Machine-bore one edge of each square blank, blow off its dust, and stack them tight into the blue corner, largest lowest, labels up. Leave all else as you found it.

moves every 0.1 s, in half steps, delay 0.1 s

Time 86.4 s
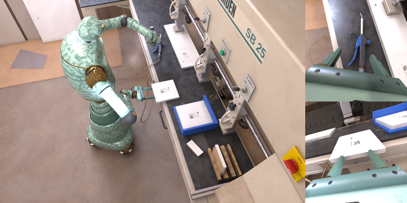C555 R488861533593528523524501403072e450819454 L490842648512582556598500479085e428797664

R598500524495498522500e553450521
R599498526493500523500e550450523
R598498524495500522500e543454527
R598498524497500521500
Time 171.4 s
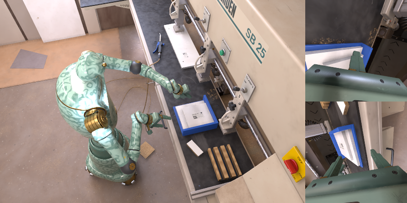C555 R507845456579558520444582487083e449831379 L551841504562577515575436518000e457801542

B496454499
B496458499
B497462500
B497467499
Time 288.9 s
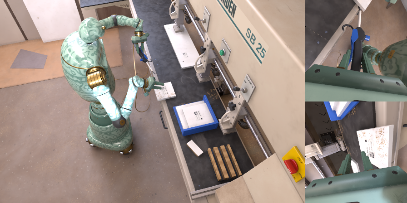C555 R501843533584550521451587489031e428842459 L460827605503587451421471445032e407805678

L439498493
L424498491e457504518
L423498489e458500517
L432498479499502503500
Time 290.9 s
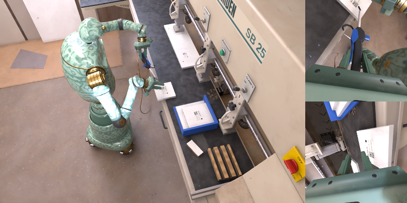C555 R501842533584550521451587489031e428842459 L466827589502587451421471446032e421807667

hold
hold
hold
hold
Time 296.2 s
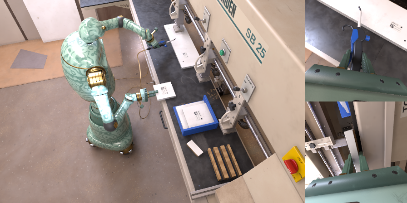C555 R493860533597500525500600500017e414843453 L495841640539584538558509419032e421803669

R546470419481488481500e535428428 L509522525510444486500
R553478408484488482500e530422432 L506524525510446486500
R553478403490490487500e521422440 L504522521510446486500
R552476402496492493500e517422447 L500522519509446487500
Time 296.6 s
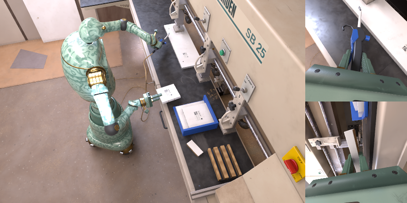C555 R501853517594493533511599489017e420829438 L497847646527578557586507450032e427805662

R549476401499496498500e513426457 L500520514509448487500
R548476399504500502500 L497528511508458490500
R545476399507504507500 L497536507507472493500
R544474397509508511500 L498542504504486495500
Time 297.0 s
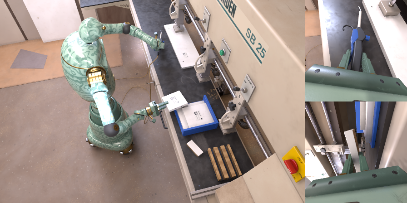C555 R513848494593493537512599489017e423809427 L497853649508572569599501487032e433809652

R543472395513512513500 L498544501
R540472395515516512500 L497528499
R535474398516520511500 L499510498500500500500
R521482435511514507500
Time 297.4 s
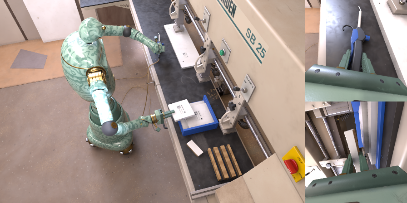C555 R522843472596500528501600497017e424796423 L497860650507571570600500491032e433811650

R508492476
hold
hold
hold
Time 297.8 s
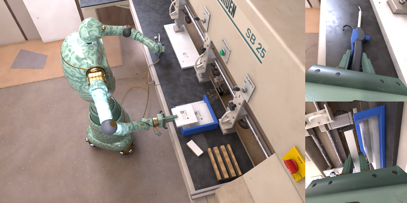C555 R524842466597501524498600501017e424795422 L497860649506571570600500491032e433811650

R498498501501500497500
hold
hold
hold
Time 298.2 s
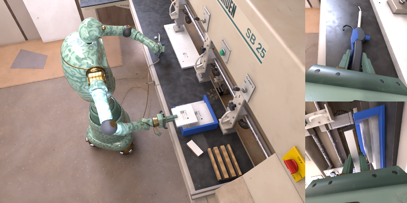C555 R524842466597501524499600501017e424795422 L497860649506571570600500491032e433811650

hold
hold
R521516499 L499500503500500500540
R539532499 L499500503500500500540
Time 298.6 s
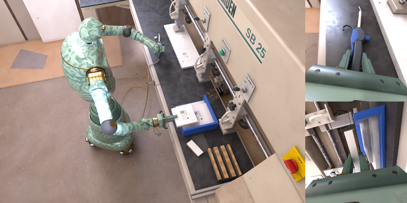C555 R524842466597501524499600501017e424795422 L497860649506571570600500491032e433811650

R540538496 L501500502500500500535
R527534495 L500494500
R511520495 L497472495
R502506499500500500511 L495448492497500499500
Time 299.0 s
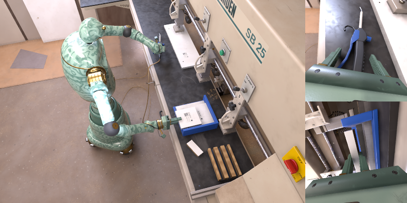C555 R532850465597501524499600501017e426807427 L497860650506571570600500491085e433811650

L488436481491506501500e501464525
L482442476487510501500e499450536
L484464482489508502500e498462527
L491488494
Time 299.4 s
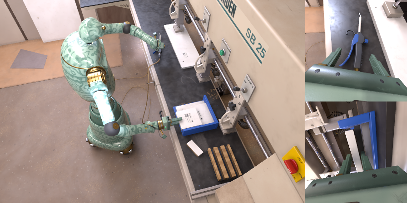C555 R532850465597501524499600501028e426807427 L495849646509575566599500486085e433804655

hold
hold
hold
hold
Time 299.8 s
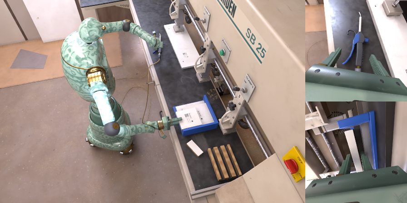C555 R532850465597501524499600501028e426807427 L494848645509576564599500485085e433803656

hold
R462498493 L488476484489510502500e495470522
R432498489494502501509 L474456469480518503500e489454535
R440498495474502507500 L473462476485512502500e489464528
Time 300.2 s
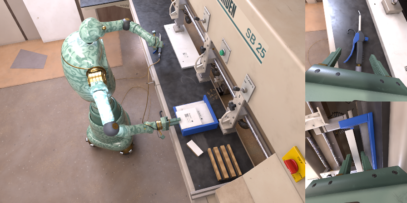C555 R525850464597502523498600499033e423802424 L492843642513580559598500479085e432798660

R470498505454502513514 L487486491492504503500
R491500513443504514500
R493500516440504514510
R491498515440502517500
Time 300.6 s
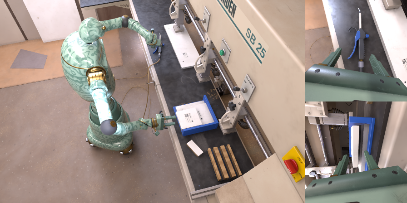C555 R521850466597518517489592464057e424793422 L491842641513582556597500477085e431796661

R488496515440502517509
R491496513440504517500
R491498513441504515510
R490498514440504517500
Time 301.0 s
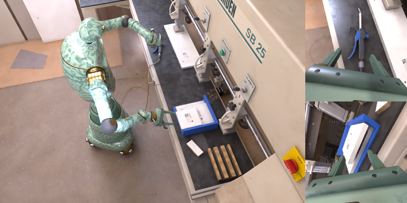C555 R519850469594534504478567429076e425791422 L490842641513582556597500477085e431796661

R489496512440504517510
R490494511440504517500
R490494511441502515509
R490494511441502515500e524544523
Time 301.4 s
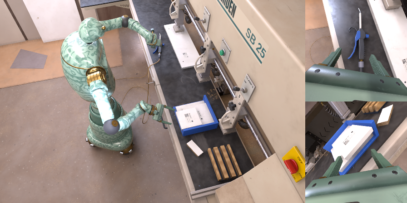C555 R517849471589543485471528408095e428799425 L490842641513582556597500477085e431796661

R492492510443504514500e526546526
R495494508463502509500
hold
hold
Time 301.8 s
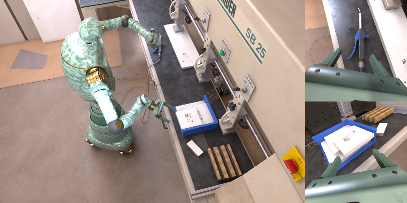C555 R516848473586543472469500405095e432805428 L490842641513582556597500477085e431796661

R499498498
R504498500
R534502502
R567508505
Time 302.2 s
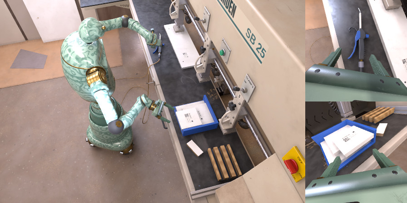C555 R517848473586543472469501405095e432805429 L490842641513582556597500477085e431796661

R580508507
R575504507
R567500505
R563498506
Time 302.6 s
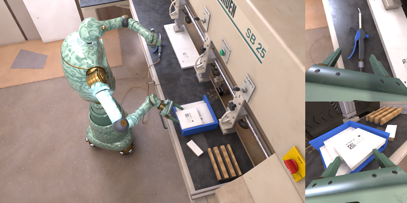C555 R534849474586543472469500405095e439812436 L490842641513582556597500477085e431796661

R563498506
R563498506
R557500504
R550500504
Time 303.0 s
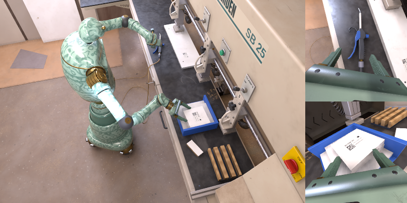C555 R546849475586543472469500405095e444815441 L490842641513582556597500477085e431796661

R539500502
R531500500
R520500497
hold
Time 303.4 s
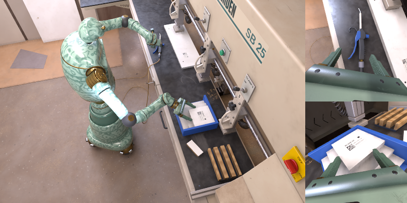C555 R553849477586543473469501405096e450816447 L490842641513582556597500477085e431796661

hold
hold
R485494510
R464482522
R445464525501496506500
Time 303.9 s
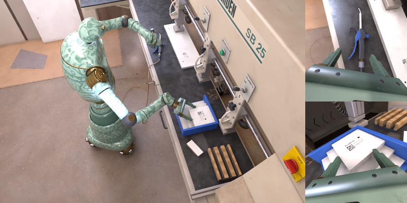C555 R553848477586543472469500405095e449816447 L490842641513582556597500477085e431796661

R434452515502494511503
R429444507504490514500
R427442501505488516500
R426440499504488518500
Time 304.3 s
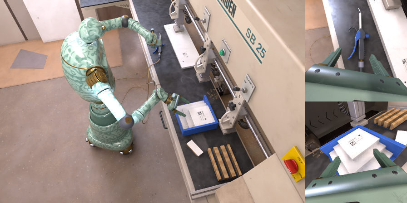C555 R538838481584550478475500403098e443808437 L490842641513582556597500477085e431796661

R431444499503488517500
R454464498502492511500
hold
R497498499501500502500
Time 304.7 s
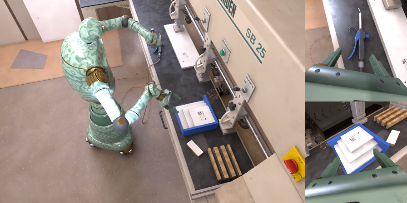C555 R527829480581557484481500402098e439800431 L490842641513582556597500477085e431796661

R500498500
hold
hold
hold
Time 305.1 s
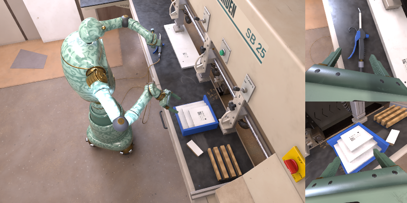C555 R527829480580558485481501402098e439800431 L490842641513582556597500477085e431796661

hold
hold
hold
hold
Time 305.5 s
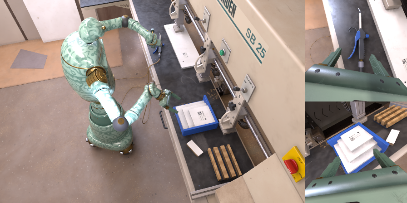C555 R527829480580558485481501402098e439800431 L490842641513582556597500477085e431796661

hold
hold
hold
hold
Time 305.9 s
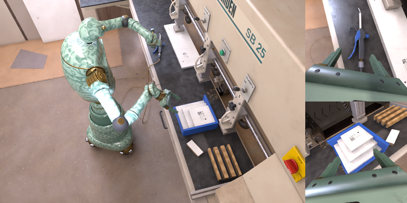C555 R527829480580558485481501402098e439800431 L490842641513582556597500477085e431796661

done
